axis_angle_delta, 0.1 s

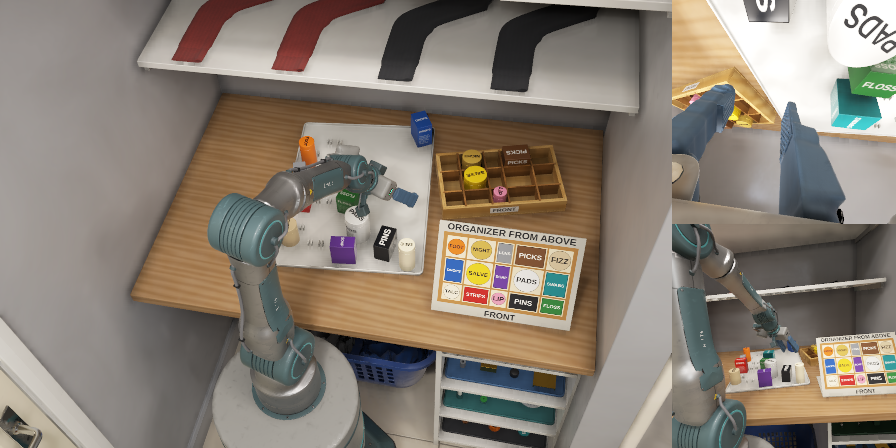R 503 -125 116, 55 -21 -81, 35 93 0, 59. Base. Camera -626 -467 1526, 56 25 -79, 29 -95 -9

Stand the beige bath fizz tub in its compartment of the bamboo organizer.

position: -1.4 3.3 0.2; rotation: 0.11 -0.21 -0.97 3.3
base: 0.0 0.0 0.0
